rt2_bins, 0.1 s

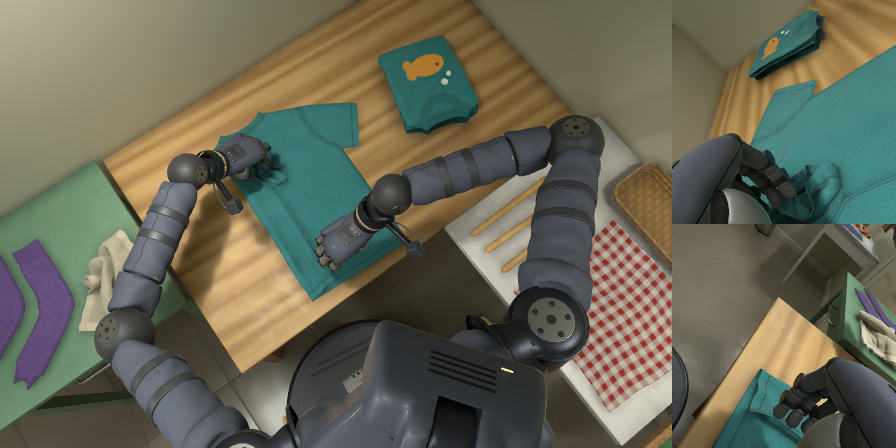R 344 -54 880, 1 0 -100, -14 99 0, 29, tips 15 25 124, 21 69 126, 4 69 125, -13 70 122, -28 72 110. L 610 31 848, 4 -11 -99, -31 94 -12, 22, tips 15 -29 124, 21 -66 125, 4 -66 125, -12 -64 122, -28 -67 109. Base. Camera 145 68 1990, 23 -12 -96, -43 -90 0

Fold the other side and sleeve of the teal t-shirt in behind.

0 133 118 130 128 128 127 177 128 128 128 128 128 128 128 128 128 128 128 128 128 128 128 127 130 128 123 127 128 223 128 128 128 128 128 128 128 128 128 128 129 128 128 129 128 128 128 128
